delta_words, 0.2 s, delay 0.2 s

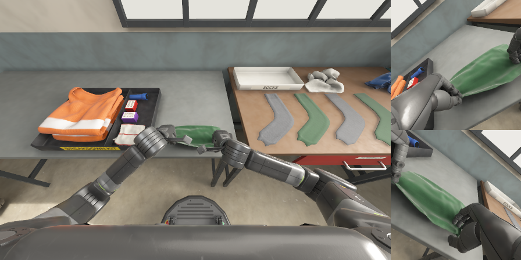R 93 543 294, -7 99 11, 0 -11 99, 27, tips 15 25 124, 21 68 125, 4 68 125, -13 68 121, -27 70 110. L -101 516 298, 6 100 3, 0 3 -100, 0, tips 16 -44 125, 23 -55 127, 4 -44 124, -13 -47 121, -28 -49 109. Base. Head 0 52. Camera 562, 0 82 58, 100 0 0

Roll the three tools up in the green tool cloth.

R down 2 tipaway 0 open 1t500500500i500500500m500500500r500500500l500500500 L right 0 open 1t506453470i495531484m502511493r500500500l500500500
